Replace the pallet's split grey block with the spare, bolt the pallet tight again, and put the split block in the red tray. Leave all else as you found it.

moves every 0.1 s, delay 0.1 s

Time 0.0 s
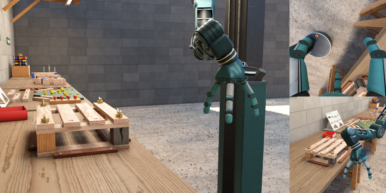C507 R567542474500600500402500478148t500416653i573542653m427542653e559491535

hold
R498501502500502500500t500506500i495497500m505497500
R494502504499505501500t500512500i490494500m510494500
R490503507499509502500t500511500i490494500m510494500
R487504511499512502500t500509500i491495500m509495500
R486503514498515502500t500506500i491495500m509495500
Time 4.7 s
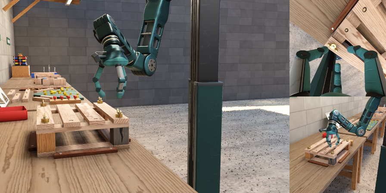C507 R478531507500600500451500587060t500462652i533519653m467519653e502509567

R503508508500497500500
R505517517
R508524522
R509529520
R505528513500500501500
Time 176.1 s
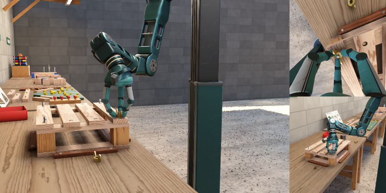C507 R482547505500600500417500556018t500483652i516509653m485508653e503509566

R500500500500522500500t500509496m514493493
R500500500500525500500t500510495i486492493m515492492
R500500500500525500500i485492492
R500500500500524500500t500511494i484491491m516491490
R500500500500523501500t500512494i483490491m517491490
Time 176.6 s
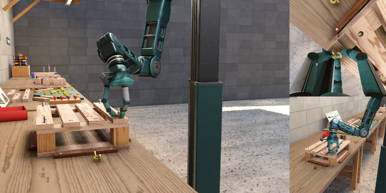C507 R482547505500600500448500585018t500483652i516509653m486508653e507511571

R500500500500521501500
R500500499499518500500
R500500499499515500500
R499500499500509500500
hold
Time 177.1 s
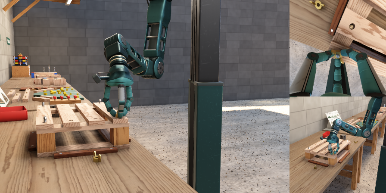C507 R482547505500600500478500598018t500483652i516509652m486508652e511512575

hold
R499499499t500510496i487493494m512493494
Rt500503499i495497498m504498498
Rt500499500i501500500m499500500
Rt500499500
Rt500498500i501501500m499501500
R499497500t500498499i501501499m498501499
R499486500t500494499i504503499m494503499
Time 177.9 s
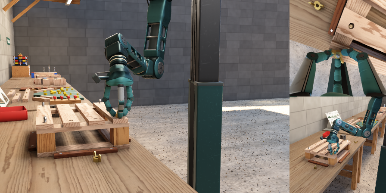C507 R482547505500600500480500598023t500480652i518510653m484509653e511512575

R499473498t500487500i509505500m489506500
R497469491500501500500t500482500i512507500m487508501
R493472482500503500500t500488500
R488482468501504500500t500496500
R484493456501505500500t500502500
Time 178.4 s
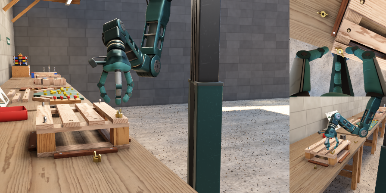C507 R480534499500600500482500598054t500462652i529517652m471517653e507510568

R482504451500506500500
R482512452499506500500
R484523457499506500500
R486532464499505501500
R490542474499503501500
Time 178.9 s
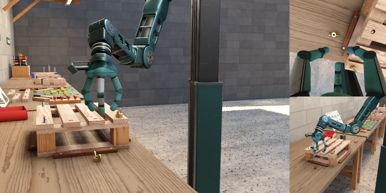C507 R471540475501600501493499600054t500465652i531518652m470517653e499501550

R494546482499502500500
R497542491
R498532497499501501500
R499517500
R500505501
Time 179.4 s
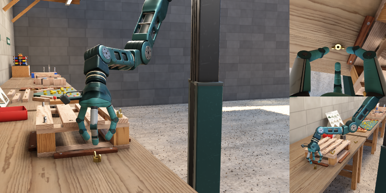C507 R468560468500600501496499600054t500465652i531518652m470517653e497497544

hold
hold
hold
R500515500t500504500i496498500m505497499
R500528500
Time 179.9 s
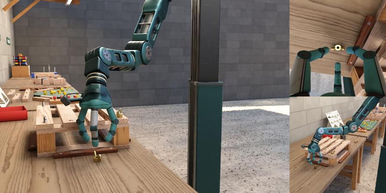C507 R468561468500600500496500600054t500465652i531518652m470517653e497497544

R500532500t500504500i496498500
R500527500499500500500t500501500i499499500m501500500
R500516501t500503499i495497498m505497498
R500505501t500501500i498499500m501499500
Rt500502499i496498499m503498499
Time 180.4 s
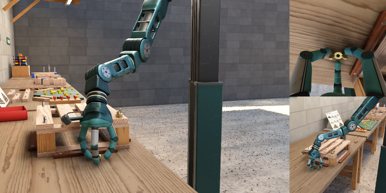C507 R468574468500600500496500600041t500470652i525514652m476514651e496494542

R500500500t500507498i492495497m508495497
Rt500499501i500500501m499500501
Rt500503500i496498499m504498499
Rt500499502i502501502m498501502
Rt500506501i496498501m504498501
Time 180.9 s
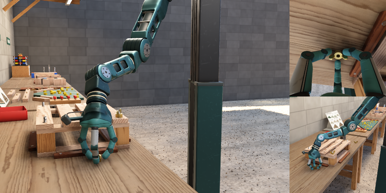C507 R468574468500600500496500600033t500473652i521512651m480512651e496494542

Rt500510501i492496502m507496502
Rt500507500i496498500m503498500
Rt500505498i494497498m506497498
Rt500506496i490494494m510494494
Rt500510495i485492492m515491492
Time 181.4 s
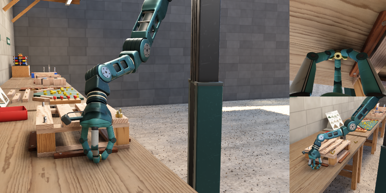C507 R468574468500600500496500600021t500482652i516509652m484510652e496494542

hold
R500499501
R500494501
R500485500
R498469500500501500500
R495455502
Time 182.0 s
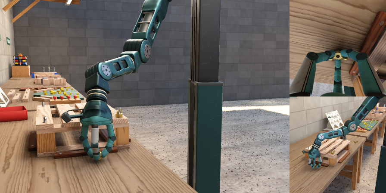C507 R468571468500600500496500600018t500483651i515509652m485509652e496496543

R489448505500503500500
R482448508500505500500
R472454512501507499500
R463461514501509499500
R456470517501511500500
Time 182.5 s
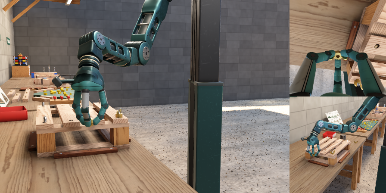C507 R460546472500600499503501600018t500483651i515509652m485509652e494497546

R451480519500512500500
R449488520500513500500
R450494521500513500500
R457498517500511500500
R469500512500508500500
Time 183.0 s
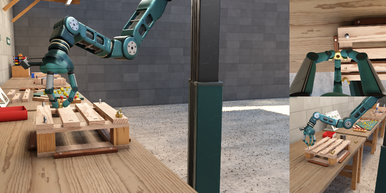C507 R435535482500600499526500597018t500483651i515509652m485509652e482492547

R484500506
R495500502
hold
R501500500501500501500
hold
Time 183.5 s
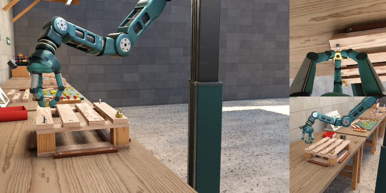C507 R426536485501600499532500595018t500483651i515509652m485509652e478489548

R500500500500500500500
hold
hold
R498507500
R496514499
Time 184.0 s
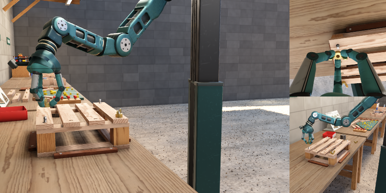C507 R426536485500600500532500595018t500483651i515509652m485509652e478489548

R496516499
R498515500
R500513501
R501511501
R500506500
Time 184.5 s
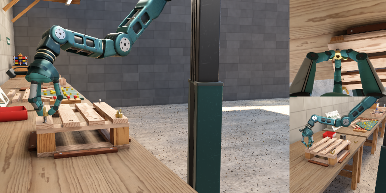C507 R425543485500600500532500595018t500483651i515509652m485509652e477489548

hold
hold
hold
R500503500t500504499i493496497m507496497
R500505500t500499500i499500500m501500500
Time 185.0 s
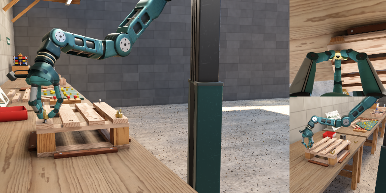C507 R425545485500600500532500595018t500483651i515509652m485509652e477489548

Ri501500500m499500500
R500501500t500499500i501501500m499501500
Rt500498500i502501500m499501500
R500499500t500497500i502501500m498501500
R500491500t500491501i508505500m492505500
R501482501t500485501i513507500m488507500
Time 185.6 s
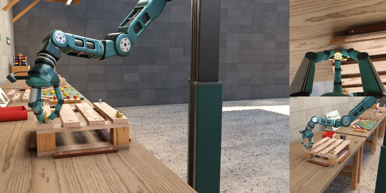C507 R425546485500600500532500595026t500479651i518510652m481511652e477489548

R508482506t500485501i514508500m487508500
R516489513t500490500
R520497515t500495500
R518503514
R511510509
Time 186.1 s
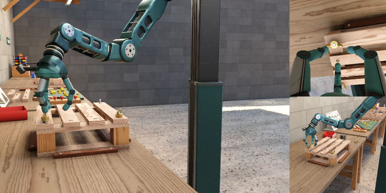C507 R431540490500600500532500595059t500462652i533519652m467519652e482494552

R503514502
R495510494
R488504490
R478500494
R472500504
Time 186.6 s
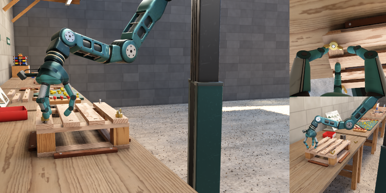C507 R430544489500600500532500595059t500463652i533519652m467519652e483495552

R478500518t500498500
R491500529
R510501528
R525500519
R531500500t500504499
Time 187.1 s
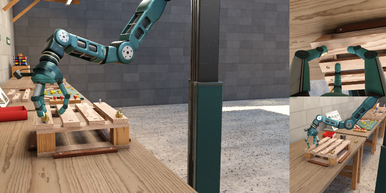C507 R426544499500600499532501595062t500458653i533519652m467519652e480496557

R527501482
R510501470t500503500
R491501468
R475500481t500498501
R469500499
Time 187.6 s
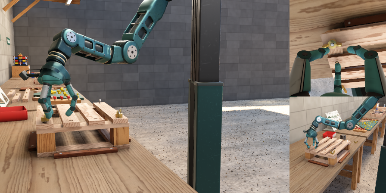C507 R431545489500600500532500595058t500465652i533519652m467519652e483496553

R475500518t500496501
R489500530
R509500529t500499500
R524500520
R530500501t500503499
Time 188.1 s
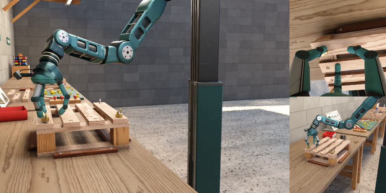C507 R425545498500600499532501595063t500458653i533519652m467519652e480496556

R527501483t500504499
R512501471t500503499
R495501468t500501500
R478500479t500498501
R469500496
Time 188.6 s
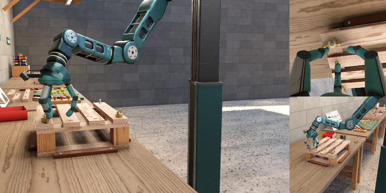C507 R431545489500600500532500595058t500465652i533519652m467519652e484496553

R473500516t500497501
R486500529
R507500530t500499500
R523500522
R530500504t500503499
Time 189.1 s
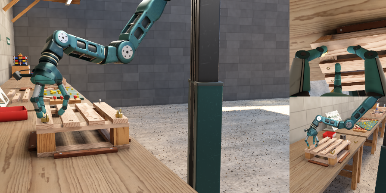C507 R425545498500600499532501595062t500458653i533519652m467519652e480496556

R528501485
R514501472t500503499
R497501468
R480500477
R469500494t500497501
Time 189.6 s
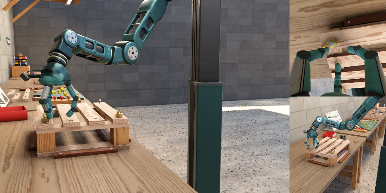C507 R432545489500600500532500595058t500465651i533519652m467519652e484497554

R472500514t500497501
R484500528t500497501
R505500530
R522500523
R530501506t500503500
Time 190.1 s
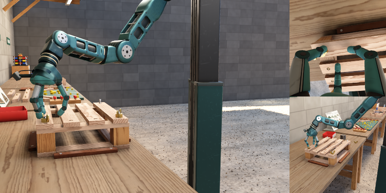C507 R425545498500600499532500595063t500458653i533519652m467519652e480495556

R529501488
R515500474t500504499
R499500469
R490500476
R488501489t500497500
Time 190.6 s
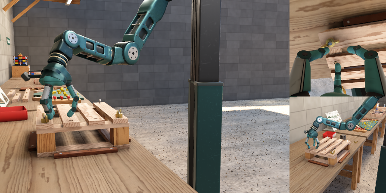C507 R432546490500600500533500595058t500465652i533519652m467519652e484497554

R492500497t500496501
hold
R499499501t500496501
hold
R499501500500499500500t500502500i498499500m502499500
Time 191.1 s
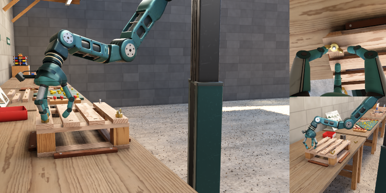C507 R430545488500600500532500595060t500461653i533519652m467519652e482494552

R497501498500494500500t500505500i496498500m504498500
R495500497500488500500t500505500
R495500497500484500500t500505500i496498500m504498500
R496501497500483500500t500505500i496498500m504498500
R496501496500483500500t500505500i496498500m504498500
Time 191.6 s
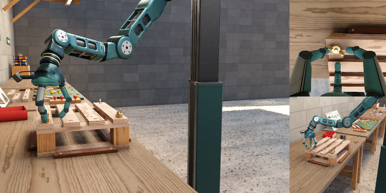C507 R428546487500600500514500599049t500468652i529517652m471517652e479492550

R496501496500484500500t500505500i496498500m504498500
R497501497500484500500t500505500i496498500m504498500
R497501498500484500500t500505500i496498500m504498500
R497501498500483500500t500505500i496498500m504498500
R497502498499483500500t500505500i496498500m504498500
